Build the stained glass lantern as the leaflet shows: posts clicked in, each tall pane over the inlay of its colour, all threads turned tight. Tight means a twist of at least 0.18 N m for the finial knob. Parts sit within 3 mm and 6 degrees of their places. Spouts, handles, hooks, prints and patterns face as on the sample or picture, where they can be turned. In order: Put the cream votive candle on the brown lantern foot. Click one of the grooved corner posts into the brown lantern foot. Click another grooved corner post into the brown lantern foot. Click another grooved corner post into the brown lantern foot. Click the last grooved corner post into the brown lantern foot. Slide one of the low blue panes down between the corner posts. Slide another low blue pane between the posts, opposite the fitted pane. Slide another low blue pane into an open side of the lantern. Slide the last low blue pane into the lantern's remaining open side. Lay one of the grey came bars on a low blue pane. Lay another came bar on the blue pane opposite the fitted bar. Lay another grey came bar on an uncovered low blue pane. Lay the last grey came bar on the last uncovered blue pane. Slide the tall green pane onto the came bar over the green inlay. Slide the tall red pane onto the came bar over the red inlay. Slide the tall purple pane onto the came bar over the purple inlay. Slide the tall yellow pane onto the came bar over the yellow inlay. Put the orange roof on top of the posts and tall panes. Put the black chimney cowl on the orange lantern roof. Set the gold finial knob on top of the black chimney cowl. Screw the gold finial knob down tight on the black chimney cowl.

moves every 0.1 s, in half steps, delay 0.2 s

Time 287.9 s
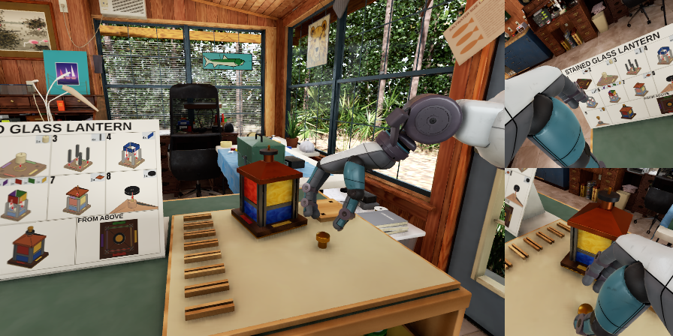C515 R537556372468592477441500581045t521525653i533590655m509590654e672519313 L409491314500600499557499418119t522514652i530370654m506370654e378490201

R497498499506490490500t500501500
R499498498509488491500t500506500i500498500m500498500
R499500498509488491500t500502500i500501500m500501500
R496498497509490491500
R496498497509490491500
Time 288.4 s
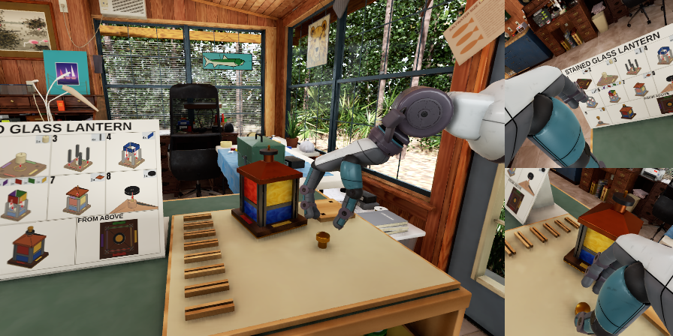C515 R537556372479596481433500574038t521528653i533587655m509586654e670516316 L409491314500600499557499418119t522514652i530370654m506370654e378490201

R499500498509490491500
R499500498511490490500
R497500499511490490500
R496500497510490493500
R498500496510490493500
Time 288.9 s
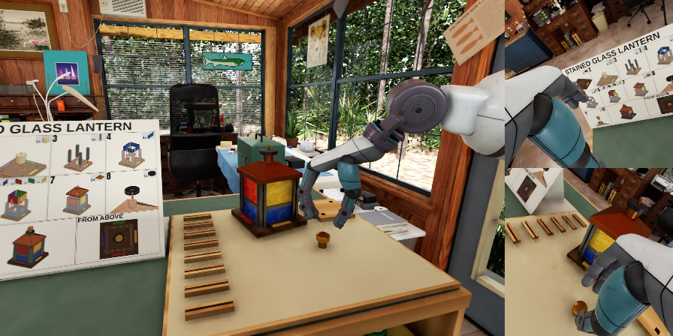C515 R537556372490599488426500568039t521528653i533588655m509588654e668514318 L409491314500600499557499418119t522514652i530370654m506370654e378490201

R498500496508490494500
R499500498508492494500
R499500498508494494500
R499500498506494495500
R499500498504494495500
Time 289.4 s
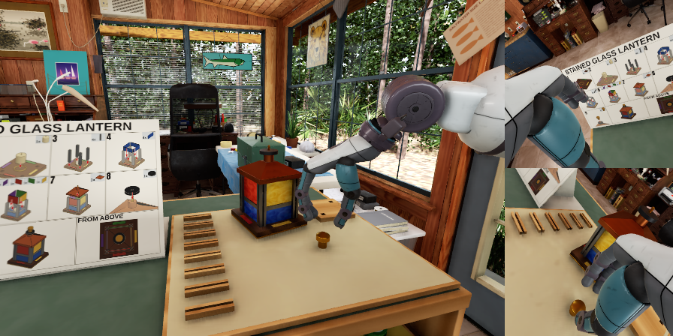C515 R536556371497600496421500561039t521528653i533588655m509588654e666512319 L409491314500600499557499418119t522514652i530370654m506370654e378490201

R500500500504496498500
hold
hold
hold
R500516500
R500530500t500501500i500498500m500499500
